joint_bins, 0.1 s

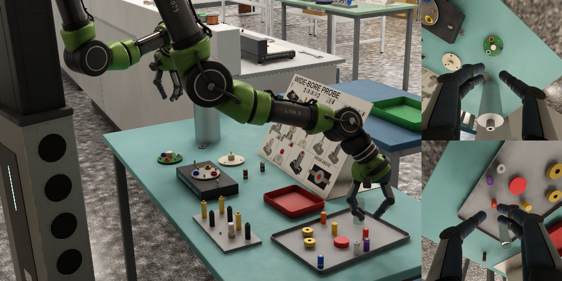R joints 26 12 61 -28 -39 -136, 510 -468 839, 0 0 -100, -59 81 0, 18, tips 0 -18 145, 12 17 147, -12 17 147. L joints 5 5 95 -41 -104 -89, 477 327 989, 0 0 -100, -26 97 0, 25, tips 0 22 146, 12 -20 147, -12 -20 147. Torso joints 816. Base. Camera -548 -1254 1511, 56 75 -34, 79 -61 -5

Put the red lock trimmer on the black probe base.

128 127 129 128 128 128 37 128 128 128 128 128 128 128 128 128 128 128 129 128 128 128 50 128 128 128 128 128 128 128 128 128 128 128 128 128
